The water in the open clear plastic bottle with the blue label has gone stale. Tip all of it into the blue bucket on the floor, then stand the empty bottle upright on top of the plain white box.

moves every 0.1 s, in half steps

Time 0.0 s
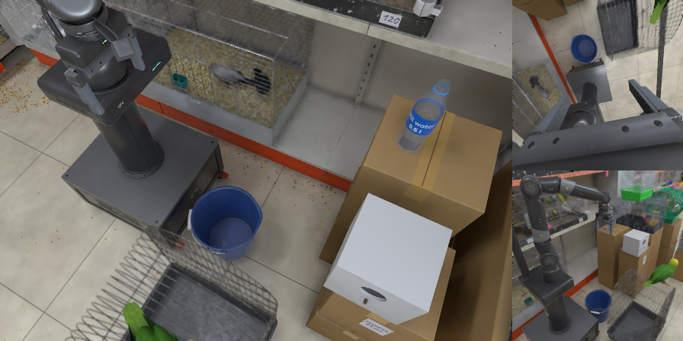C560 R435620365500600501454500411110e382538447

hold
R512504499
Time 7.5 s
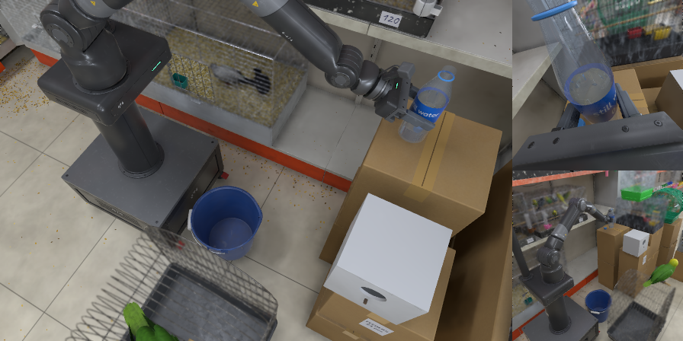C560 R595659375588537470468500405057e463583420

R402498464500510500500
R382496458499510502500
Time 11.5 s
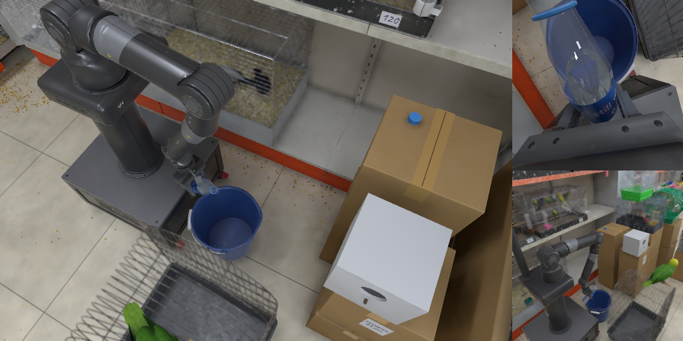C560 R440795404518598487440500420057e470649389

R466526525516500522500
R459532530520500526500
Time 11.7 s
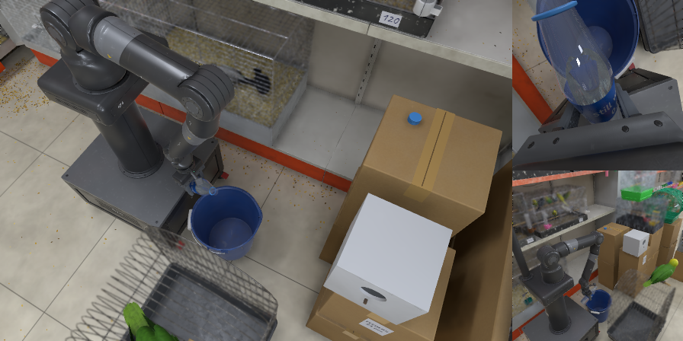C560 R437798406512599491440500420057e469651389

R461534531523500530500
R462530529523500530500
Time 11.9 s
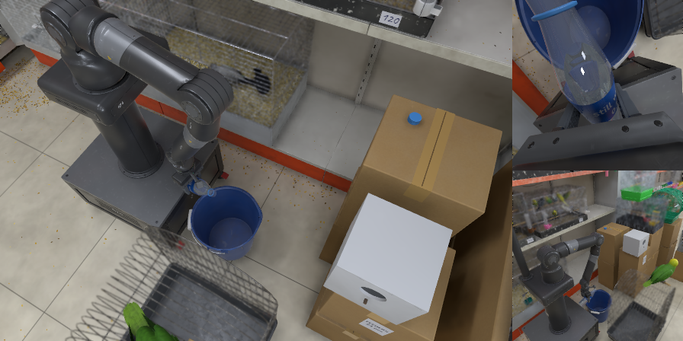C560 R432803410499600501440500420057e469653388

R466524525520500526500
R474520520517500523500
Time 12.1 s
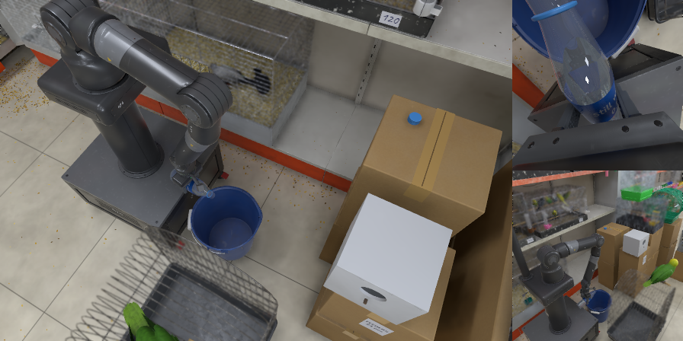C560 R428805413489599508440500420057e468655388

R481516515517500520500
R484514512515500519500
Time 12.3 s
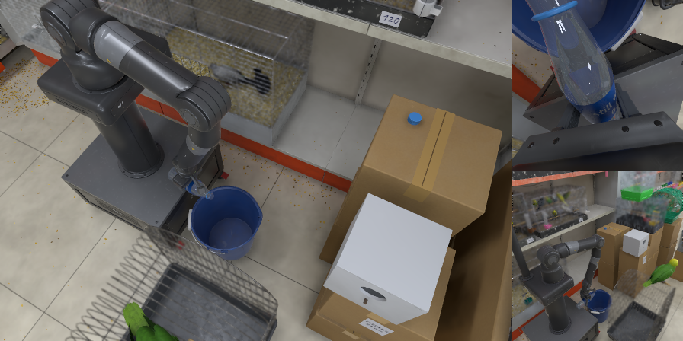C560 R426808414481597514440500420057e467657387

R486510509513500518500
R489508508510500515500
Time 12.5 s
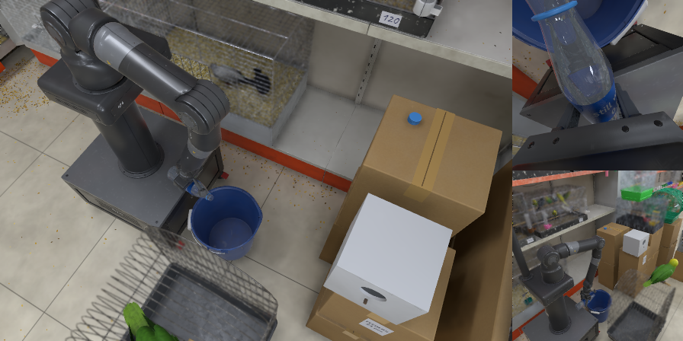C560 R424809415475595519440500420057e466659386

R492506507510500512500
R493504505510500512500
